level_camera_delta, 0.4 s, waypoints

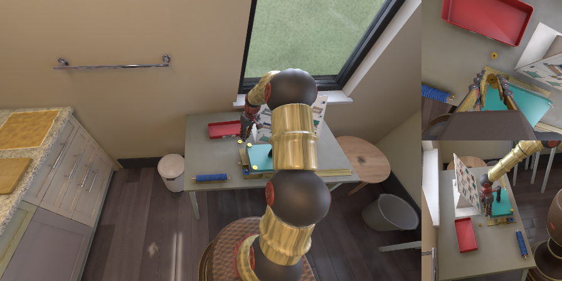R 205 816 647, 1 100 0, 88 -1 48, 23. Base. Camera 951, 0 80 60, 100 0 0

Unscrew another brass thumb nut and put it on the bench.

R425557504501526501491
